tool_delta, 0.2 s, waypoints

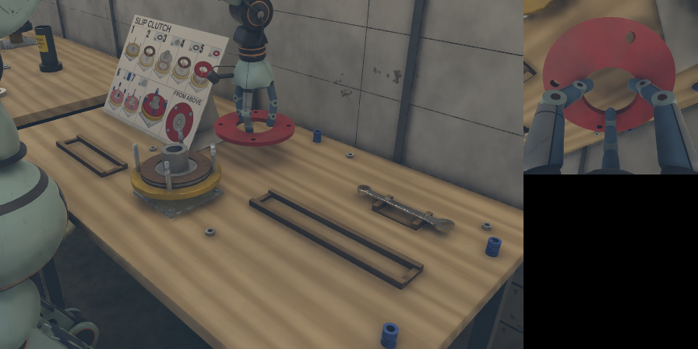R -19 439 1068, 2 100 6, 27 -6 96, 57, tips 0 -36 151, 31 18 152, -32 18 155. Base. Camera 544, 0 48 88, 100 0 0

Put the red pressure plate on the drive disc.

R505489471500500500585t500432482i568538473m429543464 B500500500
